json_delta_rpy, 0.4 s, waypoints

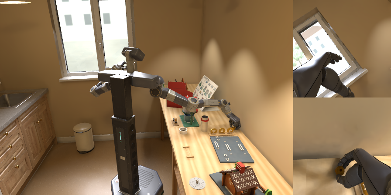R 376 -790 17, 0 0 -100, -9 -100 0, 21, tips 14 28 124, 24 64 126, 6 64 125, -10 40 61, -21 40 55. L 520 418 401, 73 22 -64, -62 -18 -77, 96, tips 15 12 123, 21 -106 124, 4 -106 125, -13 -107 122, -28 -104 102. Base. Camera -1337 -962 942, 80 48 -37, 50 -87 -4

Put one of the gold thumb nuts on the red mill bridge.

{"right": {"position": {"x": 0.1, "y": -0.4, "z": 14.9}, "grip": 0.07, "thumb": {"thumb_x": 3.2, "thumb_y": 20.6, "thumb_z": -5.7}, "index": {"index_x": -2.1, "index_y": -11.8, "index_z": -3.4}, "middle": {"middle_x": -0.3, "middle_y": -7.9, "middle_z": -3.0}, "ring": {"ring_x": 0.1, "ring_y": 1.0, "ring_z": -4.5}, "little": {"little_x": 0.0, "little_y": 0.0, "little_z": -2.0}}, "left": {"position": {"x": 0.1, "y": 0.0, "z": -0.1}, "rotation": {"roll": -0.3, "pitch": 0.3, "yaw": -0.5}}, "base": {"forward": 0.2, "left": -0.2, "turn_left": 0.0}}
